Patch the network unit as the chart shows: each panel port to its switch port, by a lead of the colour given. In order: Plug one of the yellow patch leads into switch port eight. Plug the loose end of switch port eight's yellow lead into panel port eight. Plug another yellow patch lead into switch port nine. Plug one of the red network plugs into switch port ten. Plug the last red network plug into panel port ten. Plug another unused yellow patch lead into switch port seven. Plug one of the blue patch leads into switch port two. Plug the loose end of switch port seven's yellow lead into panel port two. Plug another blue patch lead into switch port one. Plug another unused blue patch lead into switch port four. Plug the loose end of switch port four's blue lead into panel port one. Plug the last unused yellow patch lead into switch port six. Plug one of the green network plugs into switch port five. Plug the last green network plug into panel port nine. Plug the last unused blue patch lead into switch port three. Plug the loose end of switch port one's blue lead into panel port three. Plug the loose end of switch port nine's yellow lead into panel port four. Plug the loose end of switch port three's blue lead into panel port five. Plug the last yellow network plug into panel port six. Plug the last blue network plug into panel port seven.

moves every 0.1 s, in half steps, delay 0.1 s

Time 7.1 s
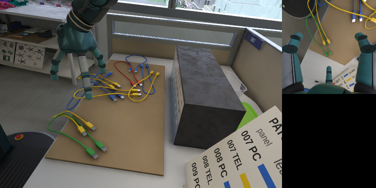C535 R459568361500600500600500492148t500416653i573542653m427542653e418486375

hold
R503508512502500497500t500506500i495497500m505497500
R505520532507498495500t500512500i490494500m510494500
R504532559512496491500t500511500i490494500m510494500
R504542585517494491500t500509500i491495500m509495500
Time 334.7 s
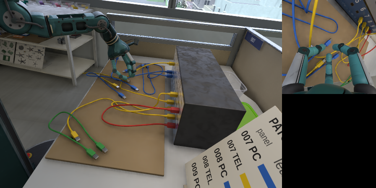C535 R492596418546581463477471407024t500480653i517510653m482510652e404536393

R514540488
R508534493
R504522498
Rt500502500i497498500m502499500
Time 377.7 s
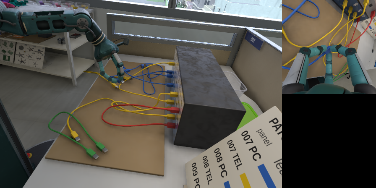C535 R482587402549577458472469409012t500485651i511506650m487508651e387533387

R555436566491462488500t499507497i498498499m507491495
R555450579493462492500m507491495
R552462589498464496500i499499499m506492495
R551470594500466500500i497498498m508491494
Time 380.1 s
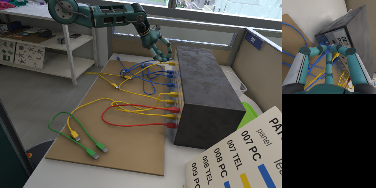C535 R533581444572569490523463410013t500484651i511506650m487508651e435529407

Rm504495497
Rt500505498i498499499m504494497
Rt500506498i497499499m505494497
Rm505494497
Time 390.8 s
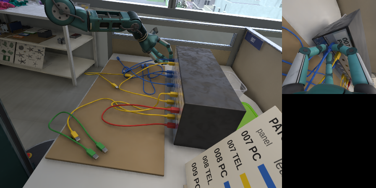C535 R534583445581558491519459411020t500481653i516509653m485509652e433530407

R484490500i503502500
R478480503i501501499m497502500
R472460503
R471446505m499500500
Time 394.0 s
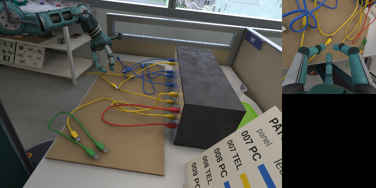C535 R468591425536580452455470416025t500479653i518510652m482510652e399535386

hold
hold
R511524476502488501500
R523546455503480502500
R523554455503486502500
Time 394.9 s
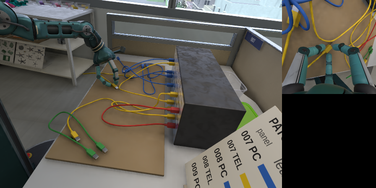C535 R474604417540581457464471411025t500480653i518510652m482510652e395534385

R498510496t500501500i498499500m502499500
Rt500503501i496498500m503498501
hold
Rt500503501i496498500m503498501
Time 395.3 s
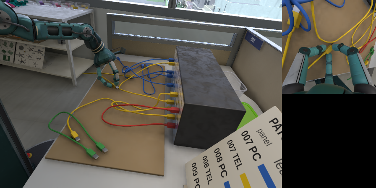C535 R474605417541581458464472411019t500483652i516509652m484509652e395535386

Rt500499500i496498500m499500500
Ri496498500
Ri496498500
Ri496498500
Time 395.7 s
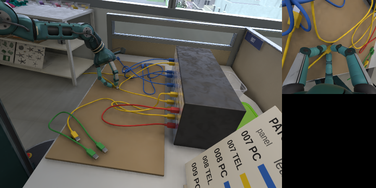C535 R474605417541581458464472411015t500483652i512507652m485509652e395535386

Ri499499499m501500500
Rt500504498i494496496m506497497
Ri493496496m506496497
hold
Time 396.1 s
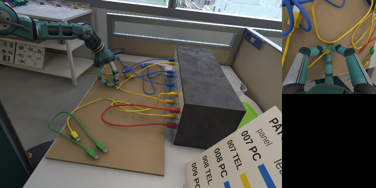C535 R474605417541581458464472411013t500484651i510506652m486508651e395535386

hold
R497510498t500503499
hold
hold
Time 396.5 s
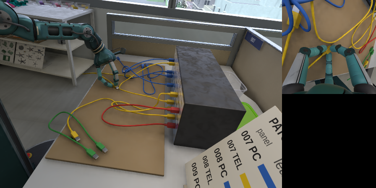C535 R474605417541581457464472411013t500484651i510506652m486508651e395535386

R498502496
R498494496
R500488497
R498486499t500505498m506496497
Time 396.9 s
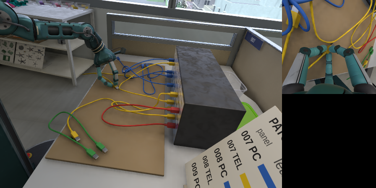C535 R474604417540581457464471411010t500484651i507504650m486508651e395535386

R500482500t500506497i498499499m508495496
R500480500t500507497i498499499m509494496
R503476500m509494496
R504472498497498500500m508494495
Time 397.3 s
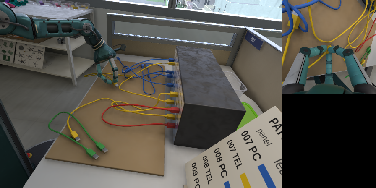C535 R474600416540581458464471411008t500485651i505503650m486508651e394534385

R511466496497494500500m508493495
R517464491497490500500m508493495
R528470484497486500500m508493495
R539476480496482499500m508493495
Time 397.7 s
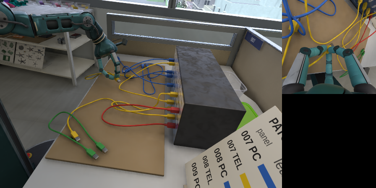C535 R477593415542581458469470410008t500485651i505503650m487508651e394534385

R553480475494478498500i499499500m508492495
R561484471492474497500m508492495
R567492466494472495500t499507497m507492495
R571496465495470493500i500499500m507491495
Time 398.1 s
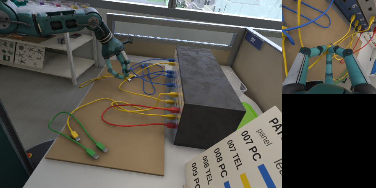C535 R489589410550578463484466407008t500485651i505503650m487508651e395535390

R573498463495470493500t499508497m507491495
R574500461496468492500t499508496i501500500m507491495
R575502460499468492500i497498498m507492496
R575502457499468492500i495497496m508492495
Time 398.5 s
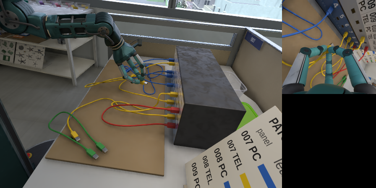C535 R505589402561575474504464407008t500485651i505503650m487508651e403536394

R577508457499466489500t500504498i502501500m504495497
R575516460499468489500t499505498i502501501m505493497
R562528470501480493500t499507497i501501501m507492495
R544534483501490496500t500508496i495497497m509492494
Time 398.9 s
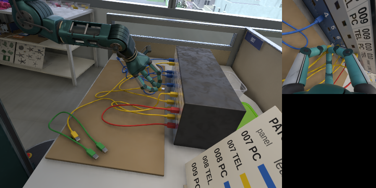C535 R521592394571570489522463410008t500485651i505503649m487508651e418535393

R525528494t500509496i493496496m510491494
R511516499t499510495m510490493
R502508501i498499499m509490494
R500502500t500506497m508495496
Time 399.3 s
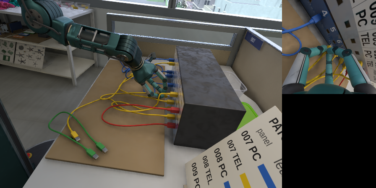C535 R526597393572569491524464410005t500485651i502501648m487508651e426533391

hold
hold
R503500500500500497500
R506500499499498492500
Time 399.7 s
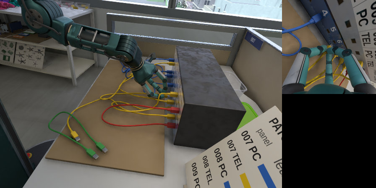C535 R526597392572569491524463410005t500485651i502501648m487508651e426533391

R506500499499498489500
R504500498499498489500
R506500499
R508500499
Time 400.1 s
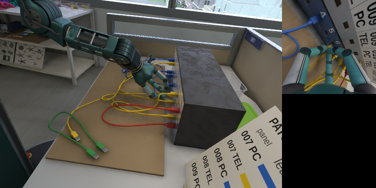C535 R528597392577563492522461411005t500485651i502501648m487508651e425533391

R510498500
R511500499
R511500499
R510500500t500507497i498499499m509495496
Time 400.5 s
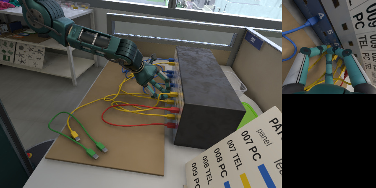C535 R529597392577563492522461411005t500485651i502501647m487508651e427533391

R508500499t500509496i497498498m511494494
Rt500510496i495497497m512493494
Rt500510495m513493493
hold
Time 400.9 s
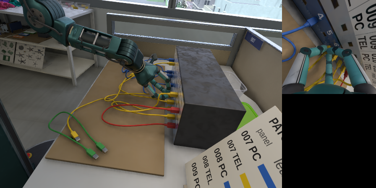C535 R530597392577563492523461411005t500485651i501501647m487508651e428533391

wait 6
Rt500511495i493496496m515492492
R508500499t500512494i493496495m515491491
R510500497
hold
R506502499
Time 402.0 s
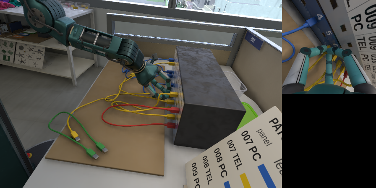C535 R530596392577563492522461411004t500485651i501501647m487507651e428532390

hold
hold
R503500500t500509496i494497497m512493494
R500502500t500503499i498499499m504498498
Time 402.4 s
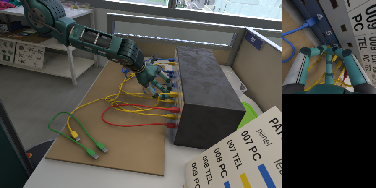C535 R531597392577563492522461411004t500485651i501501647m487507651e428532390

R497504500500500497500t500499500i501500500m499500500
R492508501501502496500t500499500i501501500
R489510501501502496500t500498500i502501500m499501500
R486510502499500494500t500501500i501500500m501500500
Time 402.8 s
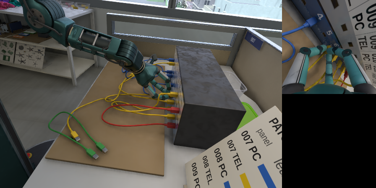C535 R530597392578562491521461411007t500483652i502501647m486508651e427533391

R484510500t500500499i500500499m499500499
R486512502500502497500t500500499
hold
Rt500501500m500500501
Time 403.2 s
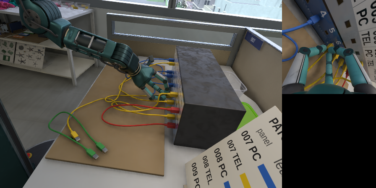C535 R528598392580559491519460411010t500483651i506503648m486508650e424533391

R497504500i496498498
Rt500502501i507504504m500500502
Rt500502501m501499501
R500502500500500500500t500503501m502499501
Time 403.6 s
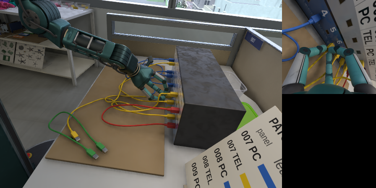C535 R527599392581559490519460410009t500484651i506504649m486508651e423534391

Rt500504501m503498501
R500500500t500504501m503498501
Rt500505500m504498500
Rt500502499i499499500m502499499
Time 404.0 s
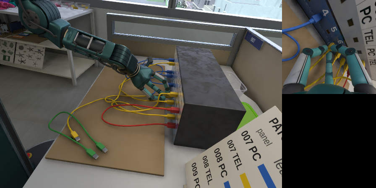C535 R527599392580559490519460410010t500487653i512507652m489507653e423534391

Rt500508496i492495496m509495495
Rt500513493i485491492m516491490
Rt500516491i482490489m519489487
Rt500514492i484491490m517490489
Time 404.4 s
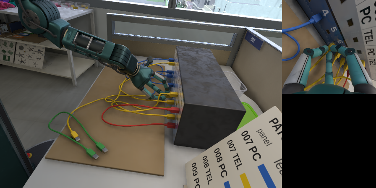C535 R527599392581558490519459411007t500489653i511506652m490506653e423534391

Rt500515492i483490490m519489488
hold
hold
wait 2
R503502500
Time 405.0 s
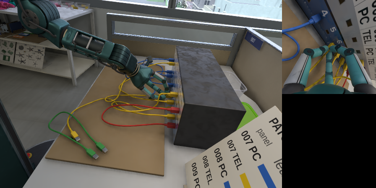C535 R527599392581558490518459411005t500490652i510506651m490506653e423534391

R504500501
R507498501
R511498499
R514498498
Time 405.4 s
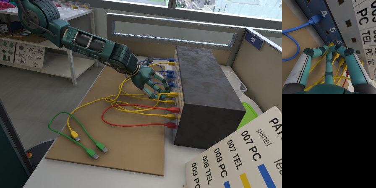C535 R527598393581558490519459410005t500490652i509505651m490506653e423534391

R517498498
R520498498
R522498497
R522498497
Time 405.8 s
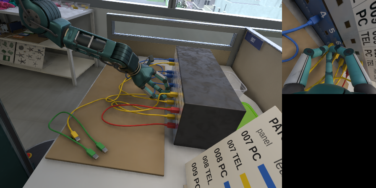C535 R528598392580559490519460410005t500490652i508505651m490506653e425533391

R522498497
hold
hold
hold
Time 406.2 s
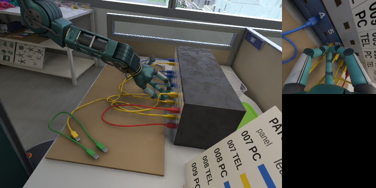C535 R529598392580559490519460410004t500490652i508505651m490506653e426533391

R508500499
R503502500
R500502500
R497504500i486492491m519489488
Rt500509495i491495494m513492491
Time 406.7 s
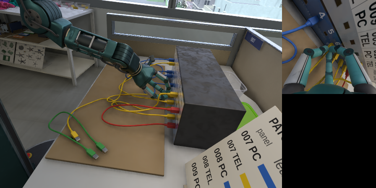C535 R529598392581558490519459411004t500490652i508505651m490506653e425533391

R497504500t500500498i500500499m503498497
Rt500493500i507504501m496502499
R497502500t500493500i508504502m495503500
Rt500493501i508505502m495503500
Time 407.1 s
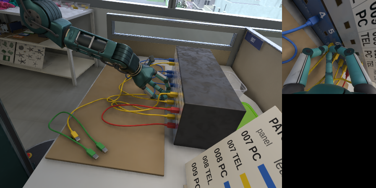C535 R529598392581558490519459411008t500487652i510506651m489506652e425533391

Rt500497500i503502501m495503500
Rt500499500m496502500
Rt500501500m497502501
R497500500
